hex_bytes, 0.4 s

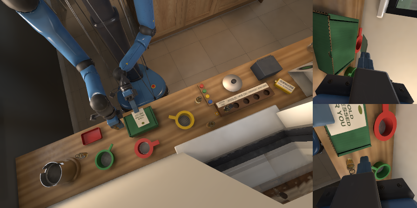R -277 779 111, 13 94 -32, 36 -35 -87, 0. L -194 779 196, 36 37 -85, 14 -93 -35, 0. Base. Camera 1741, -10 95 28, 99 10 0

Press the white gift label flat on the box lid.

B848EA9BB9747FC808FFF78761F8DA86A7EB7FFFFF800800800
